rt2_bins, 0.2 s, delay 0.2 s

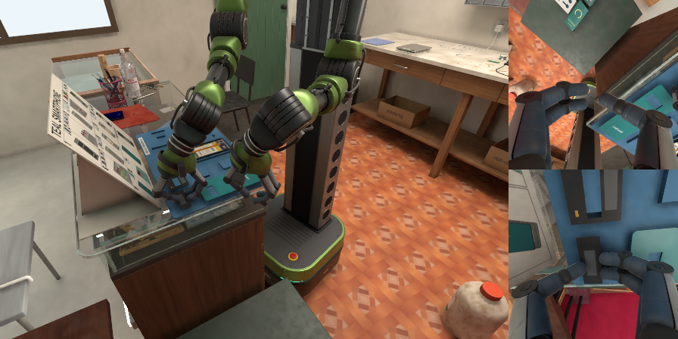R 631 125 13, 5 -1 -100, -97 24 -5, 17, tips 0 -18 130, 12 16 131, -12 16 131. L 535 286 57, 0 0 -100, 41 -91 0, 13, tips 0 16 130, 12 -14 131, -12 -14 131. Base. Camera 862 657 501, -54 -60 -59, -73 69 -3

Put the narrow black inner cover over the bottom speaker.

0 99 111 132 128 130 128 230 128 128 128 128 128 128 128 128 128 128 128 128 128 128 128 230 128 128 128 128 128 128 128 128 128 128 128 128
